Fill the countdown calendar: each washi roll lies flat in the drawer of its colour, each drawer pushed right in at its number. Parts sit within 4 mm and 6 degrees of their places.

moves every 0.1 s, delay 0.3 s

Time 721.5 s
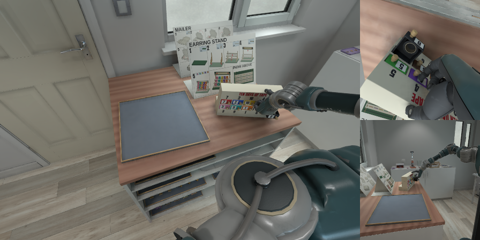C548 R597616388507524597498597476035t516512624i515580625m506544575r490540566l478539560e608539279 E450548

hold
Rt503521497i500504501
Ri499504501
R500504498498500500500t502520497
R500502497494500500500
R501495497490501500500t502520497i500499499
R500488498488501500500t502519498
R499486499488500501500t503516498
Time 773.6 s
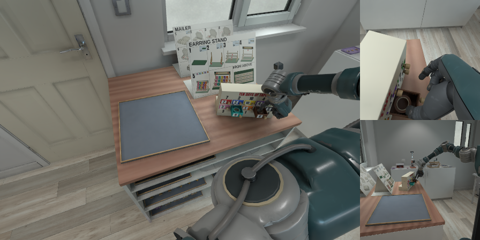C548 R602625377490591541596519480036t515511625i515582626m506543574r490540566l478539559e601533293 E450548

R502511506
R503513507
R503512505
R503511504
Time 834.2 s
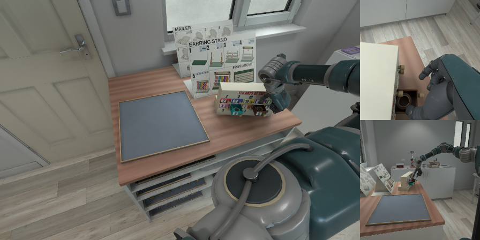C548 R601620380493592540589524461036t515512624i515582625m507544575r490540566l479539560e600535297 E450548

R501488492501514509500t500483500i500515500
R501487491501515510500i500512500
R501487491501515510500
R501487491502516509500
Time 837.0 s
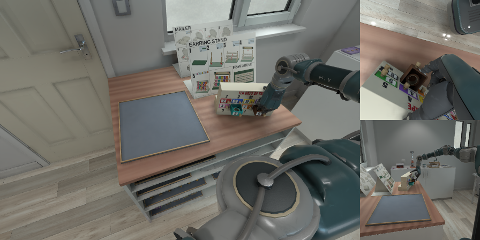C548 R596618384504568573497574432067t515490624i515600625m507544575r490540566l479539560e604543290 E450548

R499510500502500500500t500513504
R499506501503500500500t500518506
R499502501503500499500t501521507
R499500502502500499500t501523507e501505498
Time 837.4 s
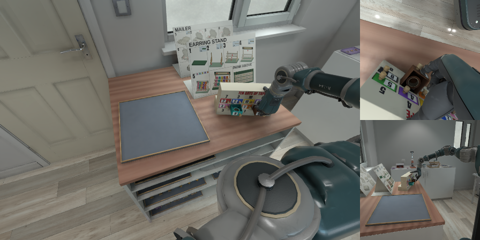C548 R596621384503562578497578438078t515479619i515600625m507544575r490540566l479539560e606543288 E450548

R499500502501500499500t501524507e500504501
R499501502502500500500t501525506e500503501
R499501502502500500500t501525505i500497501
Rt501525505i500495502
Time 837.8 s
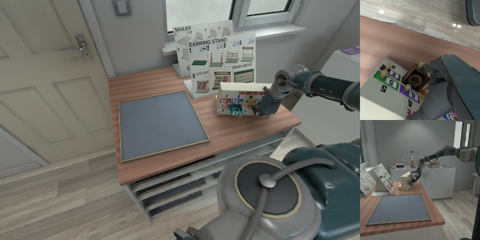C548 R597621385504557582498582443076t515484621i515604624m507544575r490540566l479539560e606544286 E450548

Rt501525504i500493502
Rt502525504
Rt502525504i501491503
Rt502526504i501490503
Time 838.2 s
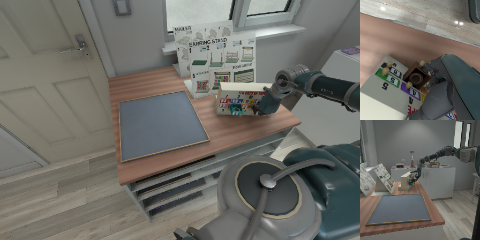C548 R597620386504555583498583445073t515488623i515607623m507544575r490540566l479539560e607544285 E450548

R499504500500500499500i501489503
R499505501501500499500t502527504i501488503
R499505501503500500500t501527504i500489503
R499505502503500500500t501528504i500489503
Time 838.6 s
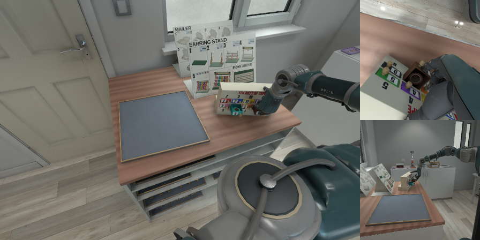C548 R597620386504555583498583445071t515489623i515606624m507544575r490540566l479539560e607544285 E450548

R499504502502500500500t501528504
Ri501489503
Rt501526504i501488503
Rt501525504
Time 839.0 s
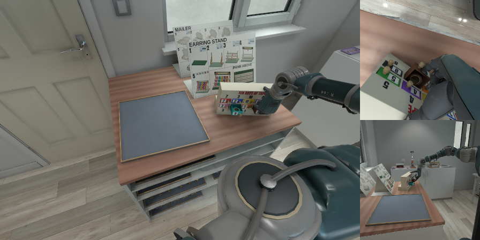C548 R597620387504552586498586448069t515490623i515603624m507544575r490540566l479539560e607544285 E450548

Rt501524504
R499504501501500499500i500487503
R499504502502500499500t501524504
R499504502502500500500
R499504502502500500500i501487503
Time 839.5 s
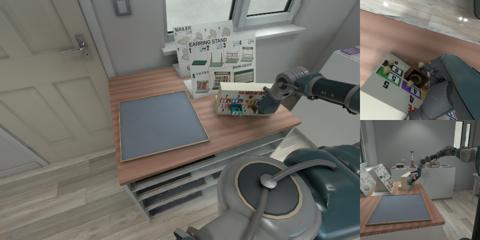C548 R597620387504551586498586449069t515490624i515603625m507544575r490540566l479539560e607544284 E450548

R499504502502500500500
Ri501486503
hold
hold
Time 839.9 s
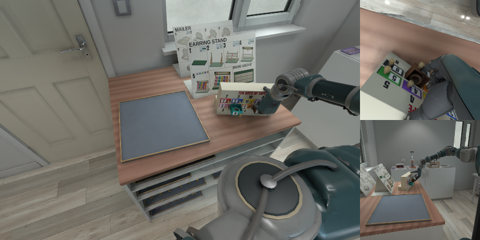C548 R597620387504549587498587451068t514490624i515603625m507544575r490540566l479539560e607544284 E450548

R499502500498500500500t502524504
R499500499495500500500
R499496499493500500500
R498491499493500500500
R498490500493500500500i500492502
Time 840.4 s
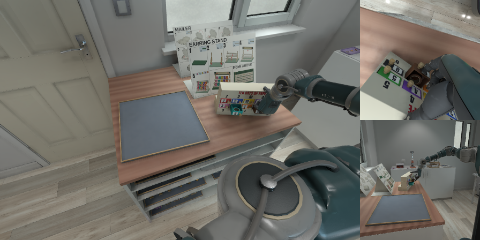C548 R597620387504549587498587451068t514490624i515601625m507544575r490540566l479539560e607544284 E450548

R499490499494500500500i500495501
R499494498496500500500t501513501i500505499
R499498497t501508501i500510498
Rt500504500i499512497
